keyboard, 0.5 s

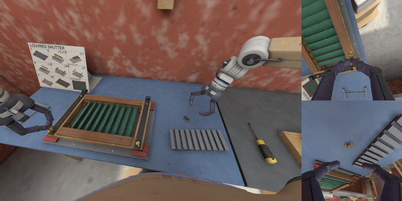R 230 425 300, -38 91 -19, 43 -1 -90, 51, tips 0 -36 135, 0 31 131. L -388 342 170, 2 100 5, -41 5 -91, 0, tips 0 7 145, 0 -7 146. Base. Camera 528, 0 76 65, 100 0 0

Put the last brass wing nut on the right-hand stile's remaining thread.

R> a13 f53 w7 k2 q16 j2 x3 thumb 0 2 -3 index 0 0 -1 L> a1
